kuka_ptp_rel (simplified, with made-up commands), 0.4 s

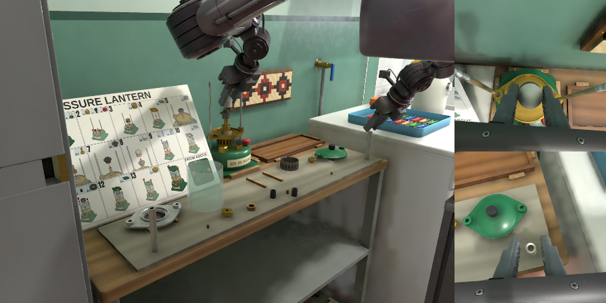R joints -8 95 -64 132 24 -41 -95, 312 -345 121, 58 -9 -81, -16 -99 0, 27. L joints 61 23 -72 92 -69 -56 -45, 579 33 214, 58 -2 -81, -3 -100 0, 30. Torso joints 835. Base. Camera -243 740 433, 72 -61 -33, -65 -76 0

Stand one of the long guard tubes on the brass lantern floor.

R: PTP_REL {A1 -0.72, A2 -5.73, A3 -0.33, A4 -4.97, A5 1.36, A6 0.89, A7 -3.22}
L: PTP_REL {A1 0.00, A2 -0.09, A3 -1.21, A4 -1.57, A5 3.27, A6 0.53, A7 -2.47}
L: GRIP(28.6)
